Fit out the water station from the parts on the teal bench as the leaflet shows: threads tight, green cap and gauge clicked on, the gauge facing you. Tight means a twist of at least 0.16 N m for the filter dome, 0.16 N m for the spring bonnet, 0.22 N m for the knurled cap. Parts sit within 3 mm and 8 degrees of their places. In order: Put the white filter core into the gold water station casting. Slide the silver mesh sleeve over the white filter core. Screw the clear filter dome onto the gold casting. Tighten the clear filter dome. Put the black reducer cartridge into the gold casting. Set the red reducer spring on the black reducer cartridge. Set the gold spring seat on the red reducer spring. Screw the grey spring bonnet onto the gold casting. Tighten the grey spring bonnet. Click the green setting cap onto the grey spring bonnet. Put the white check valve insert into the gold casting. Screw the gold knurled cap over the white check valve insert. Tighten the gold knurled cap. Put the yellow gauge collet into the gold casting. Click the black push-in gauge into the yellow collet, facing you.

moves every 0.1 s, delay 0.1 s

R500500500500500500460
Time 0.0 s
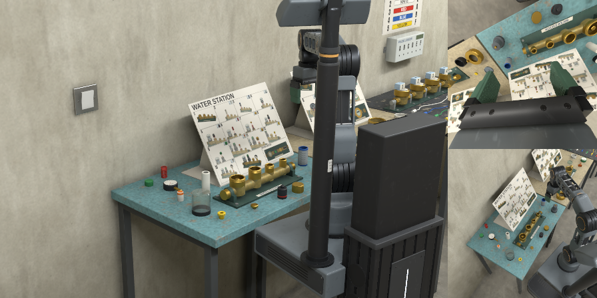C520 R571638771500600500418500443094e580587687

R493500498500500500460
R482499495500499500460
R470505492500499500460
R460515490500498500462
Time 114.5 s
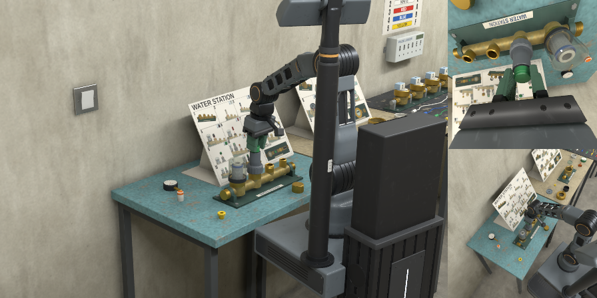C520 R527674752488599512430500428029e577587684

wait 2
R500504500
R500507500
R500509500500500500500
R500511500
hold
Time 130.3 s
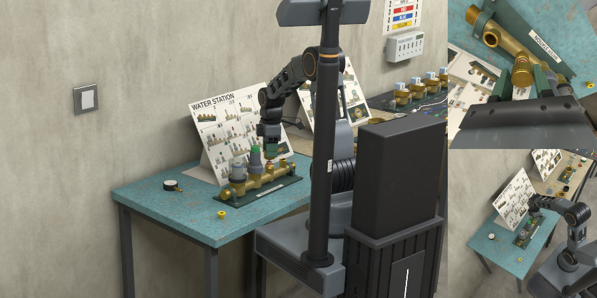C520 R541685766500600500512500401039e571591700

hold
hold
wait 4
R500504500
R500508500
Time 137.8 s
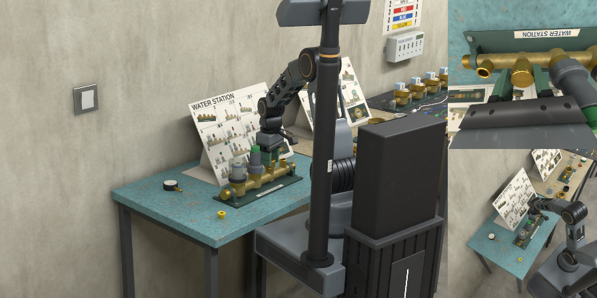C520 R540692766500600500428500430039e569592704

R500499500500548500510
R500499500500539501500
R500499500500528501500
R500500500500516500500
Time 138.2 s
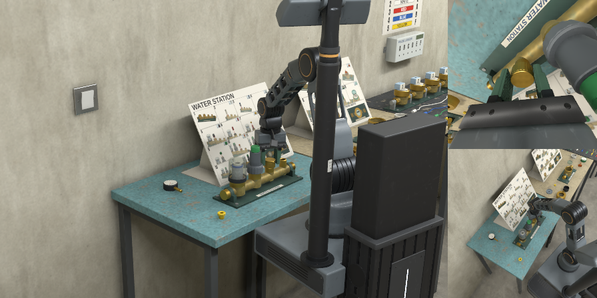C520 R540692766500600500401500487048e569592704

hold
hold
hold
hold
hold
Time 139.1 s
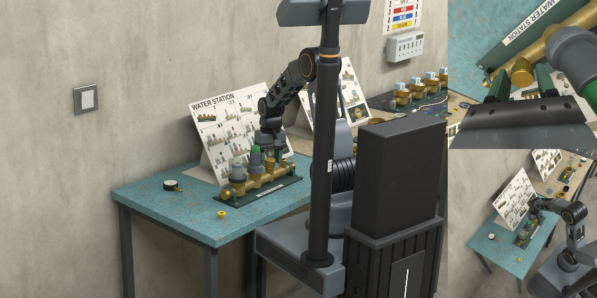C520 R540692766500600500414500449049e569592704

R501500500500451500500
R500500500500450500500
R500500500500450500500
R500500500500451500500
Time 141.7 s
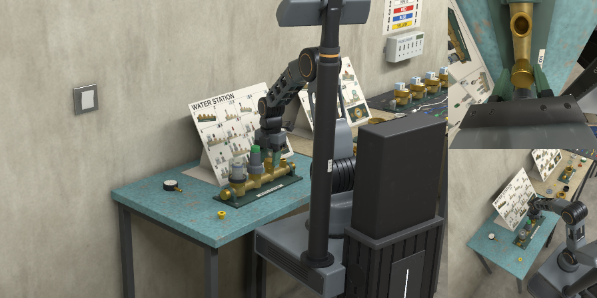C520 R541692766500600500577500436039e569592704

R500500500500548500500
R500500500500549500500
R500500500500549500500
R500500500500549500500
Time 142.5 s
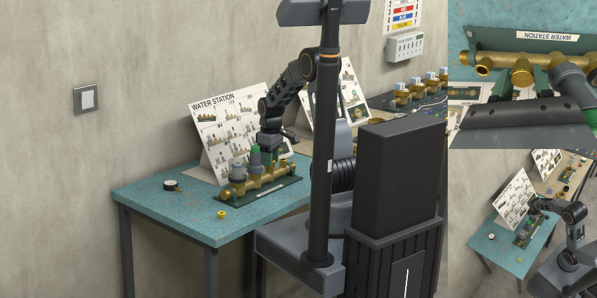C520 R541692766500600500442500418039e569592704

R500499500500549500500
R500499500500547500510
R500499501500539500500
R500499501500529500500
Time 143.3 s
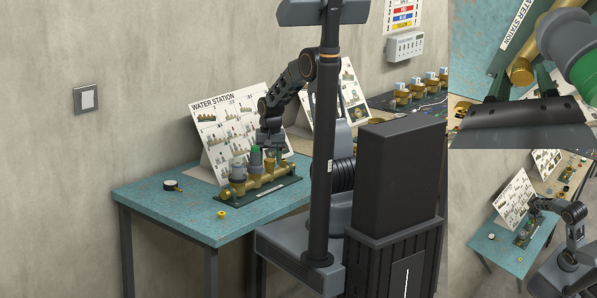C520 R540692766500600500400500496049e569592704

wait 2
R500500499500479500500
R500500499500459500500
R500500500500452500500
R500500501500451500500
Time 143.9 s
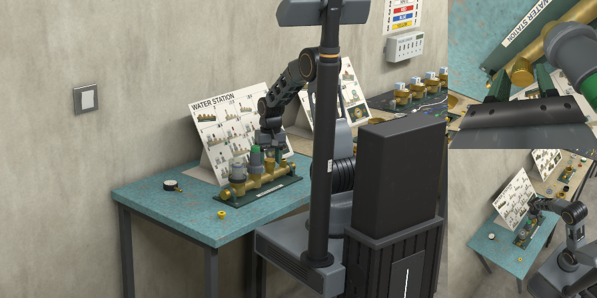C520 R541692766500600500406500466049e569592704

R500500500500452500500
R500500500500451500500
R500500500500451500500
R500500500500451500500
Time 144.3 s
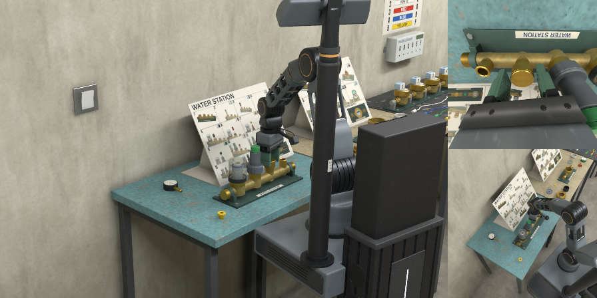C520 R540692766500600500454500411049e569592704

R500500500500451500500
R500500500500451500500
R500500500500452500500
R500500500500451500500
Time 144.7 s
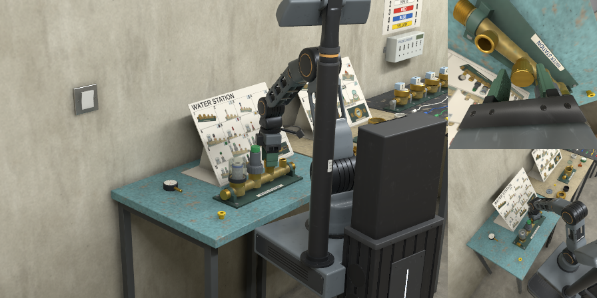C520 R540692766500600500527500404049e569592704

R500500500500451500500
R500500500500452500500
R500500500500451500500
R500500500500453500482
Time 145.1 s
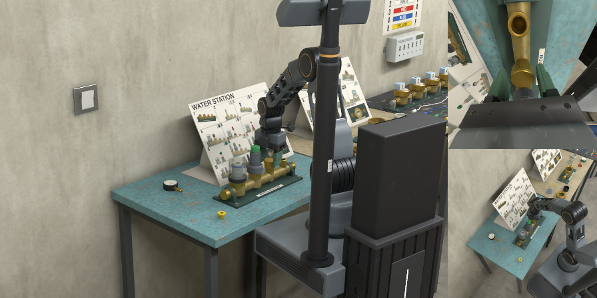C520 R540692766500600500585500448049e569592704

R500500500500461500500
R500500500500471500500
R500500500500485500500
hold
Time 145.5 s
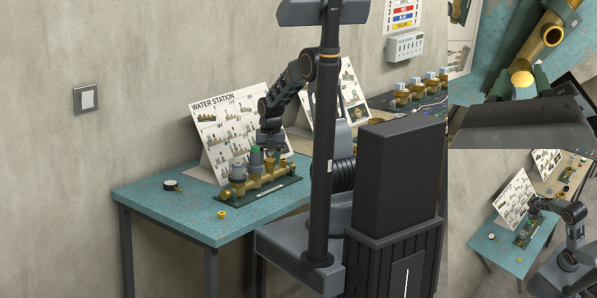C520 R540692766500600500600500504040e569592704

R500500500500499500500
hold
hold
hold
R500500500500521500500
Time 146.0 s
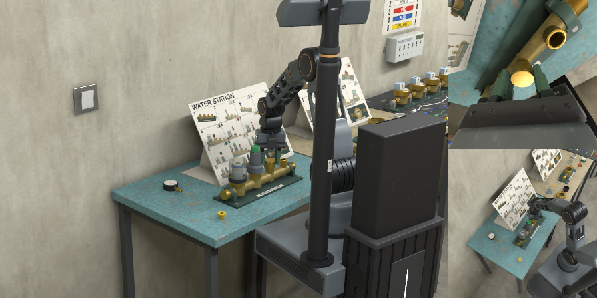C520 R540692766500600500600500509039e569592704

R500500500500542500500
R500499500500548500500
R500499500500548500500
R500499500500549500500
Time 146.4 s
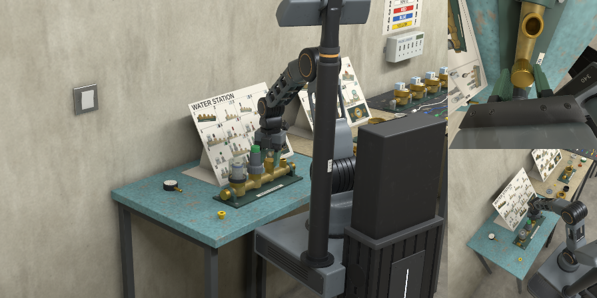C520 R540693766500600500588500452039e569592704

R500499500500549500500
R500499500500548500500
R500499500500549500500
R500499500500549500500
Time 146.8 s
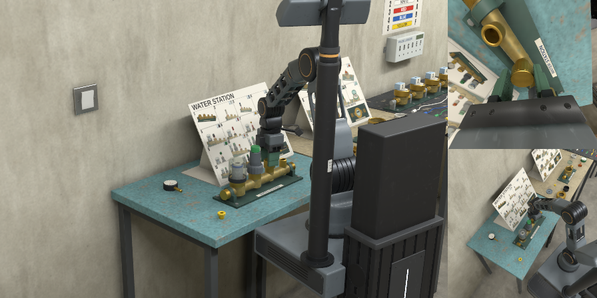C520 R540693766500600500532500405039e569592704

R500499500500548500500
R500499500500549500500
R500499500500549500500
R500499500500549500500
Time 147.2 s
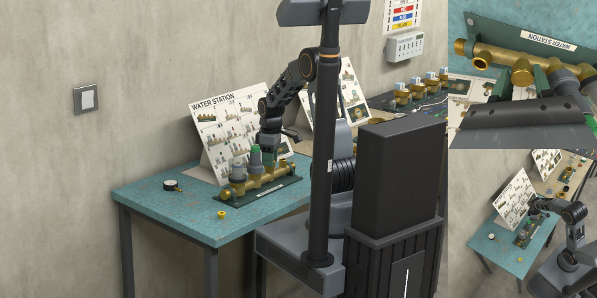C520 R540693766500600500459500409039e569592704

R500499500500549500500
R500499500500549500500
R500499500500548500510
R500499500500539500509
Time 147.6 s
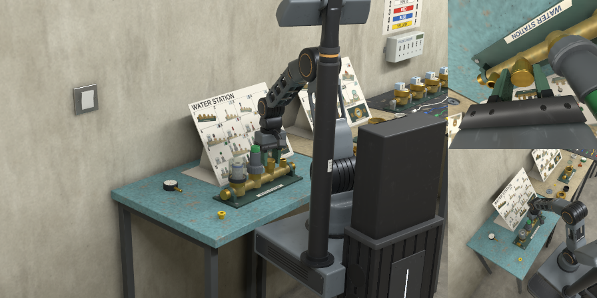C520 R540693766500600500408500461039e569592704

R500499500500528500500
R500499500500515500500
R500499500500505500500
hold
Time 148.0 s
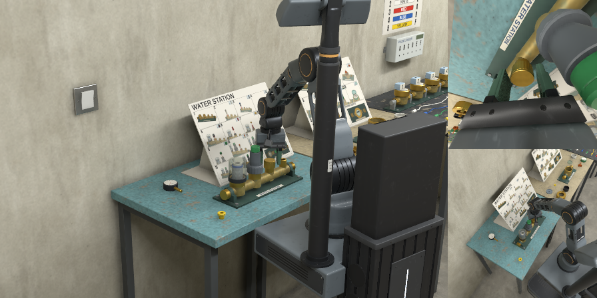C520 R540692766500600500400500496048e569592704

hold
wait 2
R500500500500479500500
R500500500500459500500
R500500500500452500500
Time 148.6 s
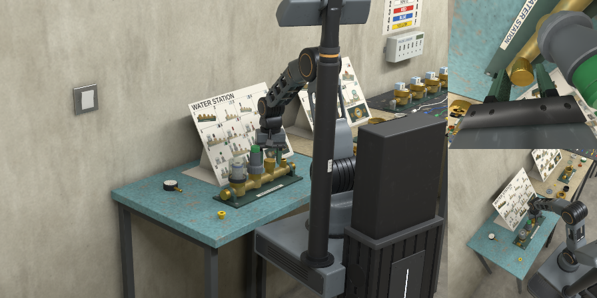C520 R540692766500600500401500483048e569592704

R500500500500452500500
R500500500500451500500
R501500500500451500500
R501500500500451500500
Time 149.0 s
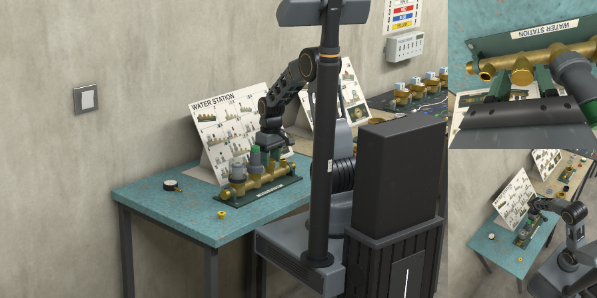C520 R540692766500600500438500421048e569592704

R500500500500451500500
R500500500500451500500
R500500500500450500500
R500500500501451500500
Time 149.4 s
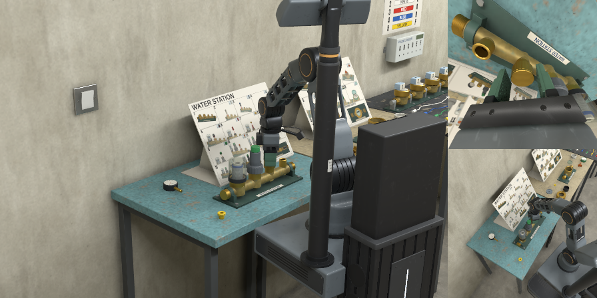C520 R541692766500600500509500400048e569592704

R500500500501451500500
R500500500500452500500
R500500500500451500500
R500500500500451500500
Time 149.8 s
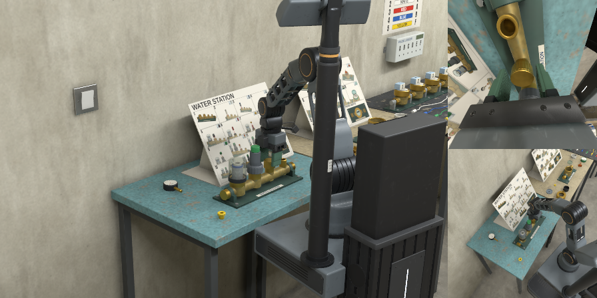C520 R541692766500600500574500433048e569592704

R500500500500453500483
R500500500500461500500
R500500500500471500500
R500500500500484500500
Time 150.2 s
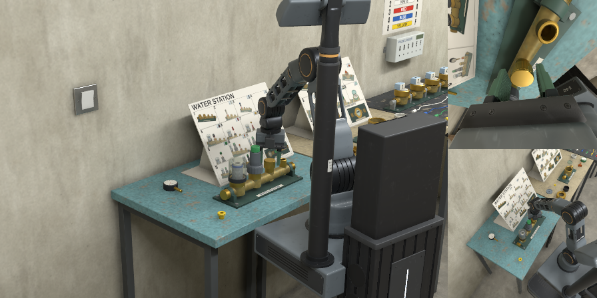C520 R541692766500600500600500495048e569592704

hold
hold
hold
hold
R500500500500521500500
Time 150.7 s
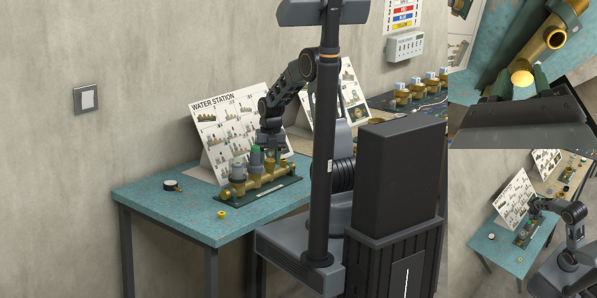C520 R540692766500600500600500509039e569592704

R500500500500542500500
R500500500500548500500
R500500500500549500500
R500500500500549500500
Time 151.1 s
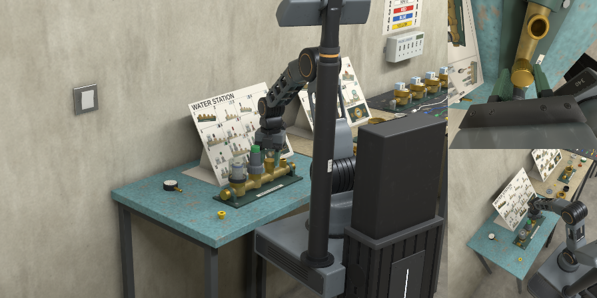C520 R540692766500600500592500461039e569592704

R500499500500548500500
R500499500500550500500
R500499500500550500500
R500499500500549500500
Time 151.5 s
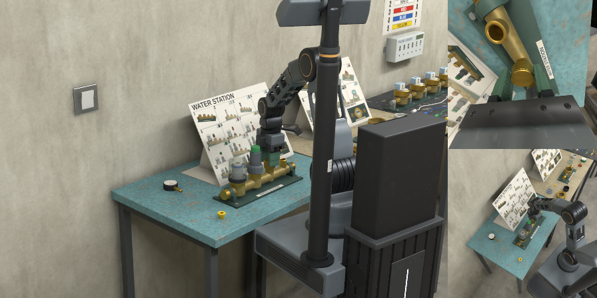C520 R540693766500600500541500409039e569592704

R500499500500548500500
R500499500500549500500
R500499500500549500500
R500499500500549500500
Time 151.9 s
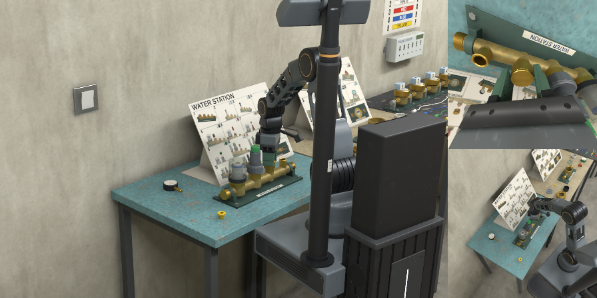C520 R540693766500600500467500406039e569592704

R500499500500549500500
R500499500500549500500
R500499500500547500510
R500499500500539500509
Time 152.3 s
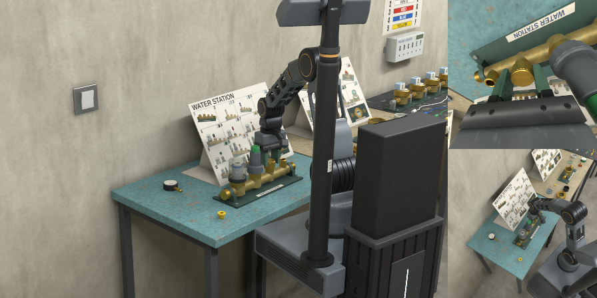C520 R540693766500600500412500453039e569592704

R500499500500529500500
R500499500500516500500
hold
hold
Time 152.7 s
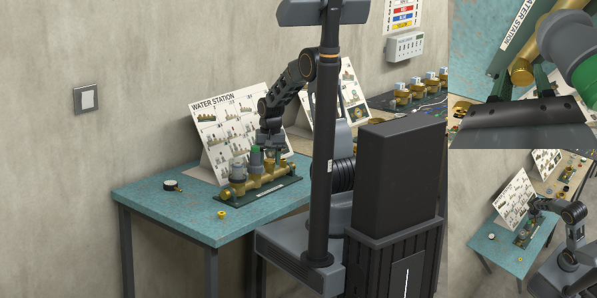C520 R540693766500600500400500496046e569592704

hold
hold
hold
R500500500500479500500
R500500500500458500500
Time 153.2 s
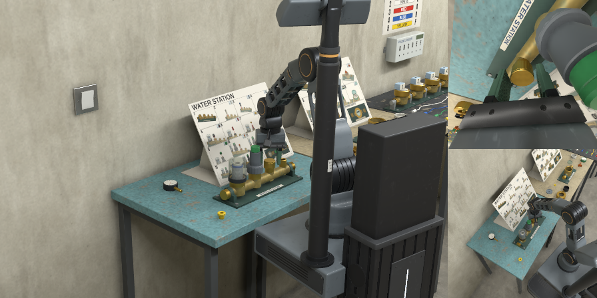C520 R540692766500600500400500492048e569592704

R500500500500452500500
R500500500500452500500
R500500500500451500500
R500500500500451500500
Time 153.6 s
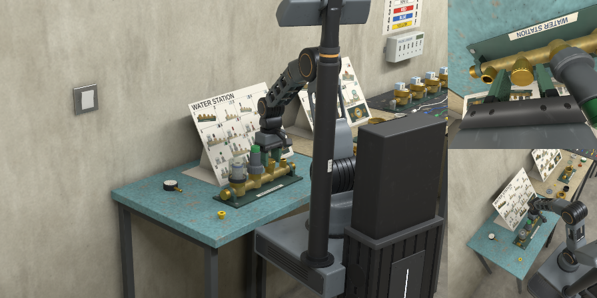C520 R540692766500600500431500428048e569592704

R500500500500451500500
R500500500500451500500
R501499500500452500500
R501499500500451500500
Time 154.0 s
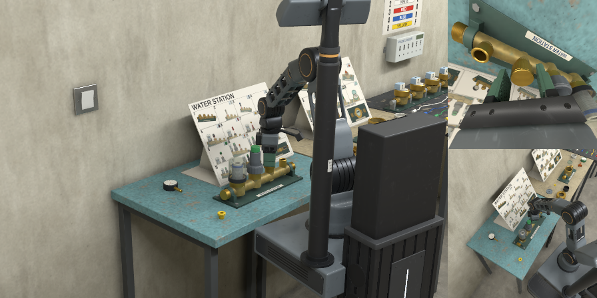C520 R540692766500600500499500400048e569592704

R500500500500451500500
R500500500500451500500
R500500500500452500500
R500500500500452500500
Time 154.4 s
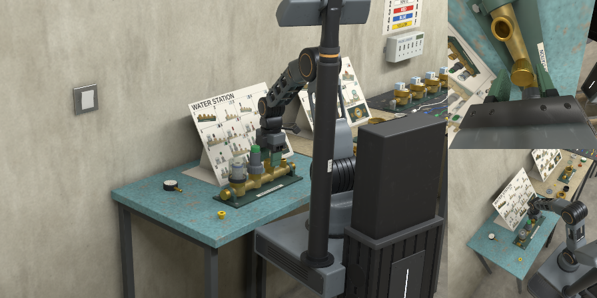C520 R541692766500600500567500426048e569592704

R500500500500451500500
R500500500501453500483
R500500500501461500500
R500500500500471500500
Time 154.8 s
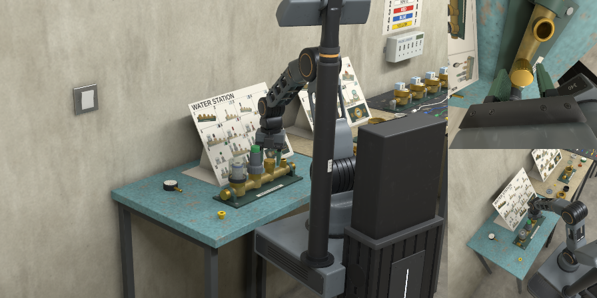C520 R541692766500600500599500488048e569592704

R500500500500485500500
hold
R500500500
R500500500500500500500
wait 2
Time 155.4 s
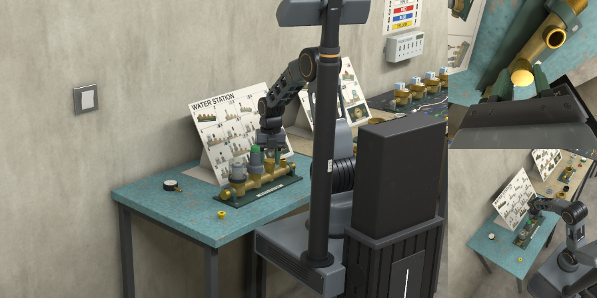C520 R540692766500600500600500508039e569592704

R500500500500521500490
R500500500500541500500
R500500500500547500500
R500500500500549500500
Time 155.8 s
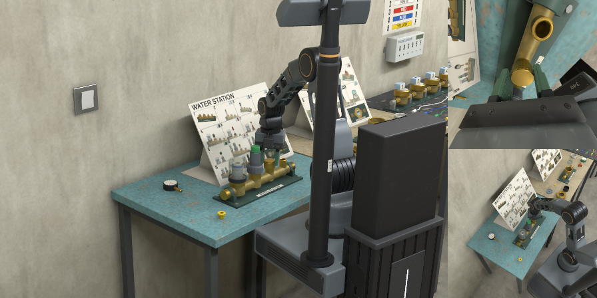C520 R540692766500600500592500460039e569592704

R500500500500549500500
R500500500500548500500
R500500500500549500500
R500500500500549500500
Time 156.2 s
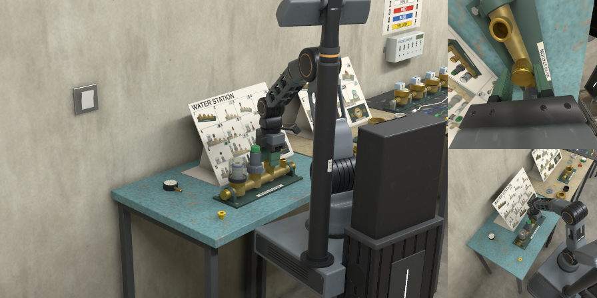C520 R540692766500600500548500413039e569592704

R500500500500548501500
R500499500500548501500
R500499500500549500500
R500499500500549500500
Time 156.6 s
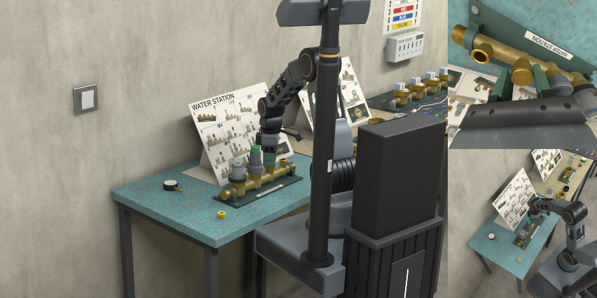C520 R540693766500600500467500406039e569592704

R500499500500548500500
R500499500500548500500
R500499500500549500500
R500499500500548500510
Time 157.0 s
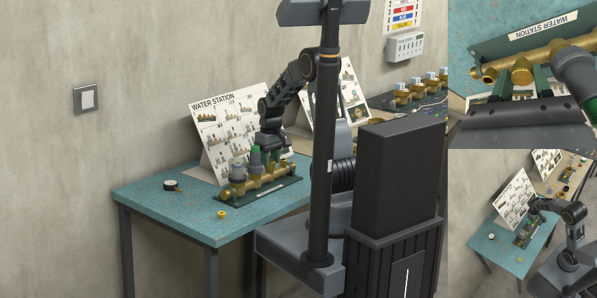C520 R540693766500600500417500444039e569592704

R500499500500539500509
R500499500500529500500
R500499500500516500500
hold
